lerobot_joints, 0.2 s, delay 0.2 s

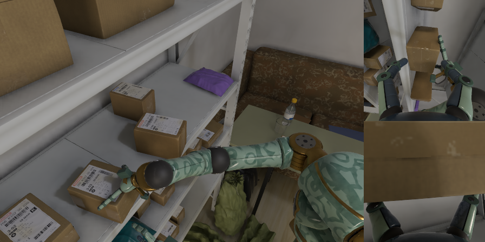R joints 83 13 -44 63 11 -91 -40, 610 -169 81, 73 -38 -57, 47 88 1, 83, tips 0 -66 85, 0 67 86. L joints 81 29 -75 85 -115 14 17, 553 -39 54, 64 -76 -8, 8 -5 100, 49, tips 0 30 96, 0 -30 97. Torso joints 557. Camera 513 251 640, -17 -74 -65, -97 23 0
{"right_j1.pos": 83.2, "right_j2.pos": 13.4, "right_j3.pos": -44.4, "right_j4.pos": 62.8, "right_j5.pos": 10.9, "right_j6.pos": -90.8, "right_j7.pos": -40.5, "right_grip.pos": 100, "right_thumb_x.pos": 0.0, "right_thumb_y.pos": -66.3, "right_thumb_z.pos": 84.8, "right_index_x.pos": 0.0, "right_index_y.pos": 67.2, "right_index_z.pos": 85.7, "left_j1.pos": 80.7, "left_j2.pos": 29.2, "left_j3.pos": -74.7, "left_j4.pos": 85.1, "left_j5.pos": -115.3, "left_j6.pos": 14.5, "left_j7.pos": 16.7, "left_grip.pos": 59, "left_thumb_x.pos": 0.0, "left_thumb_y.pos": 30.3, "left_thumb_z.pos": 96.3, "left_index_x.pos": 0.0, "left_index_y.pos": -29.7, "left_index_z.pos": 96.9, "t1.pos": 557.2}

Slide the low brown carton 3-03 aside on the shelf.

{"right_j1.pos": 82.8, "right_j2.pos": 13.5, "right_j3.pos": -44.6, "right_j4.pos": 63.1, "right_j5.pos": 10.8, "right_j6.pos": -90.6, "right_j7.pos": -40.3, "right_grip.pos": 100, "right_thumb_x.pos": 0.0, "right_thumb_y.pos": -72.6, "right_thumb_z.pos": 80.2, "right_index_x.pos": 0.0, "right_index_y.pos": 72.6, "right_index_z.pos": 80.3, "left_j1.pos": 80.7, "left_j2.pos": 29.3, "left_j3.pos": -74.6, "left_j4.pos": 85.2, "left_j5.pos": -115.3, "left_j6.pos": 14.5, "left_j7.pos": 16.7, "left_grip.pos": 59, "left_thumb_x.pos": 0.0, "left_thumb_y.pos": 29.8, "left_thumb_z.pos": 96.3, "left_index_x.pos": 0.0, "left_index_y.pos": -29.8, "left_index_z.pos": 96.9, "t1.pos": 557.1}
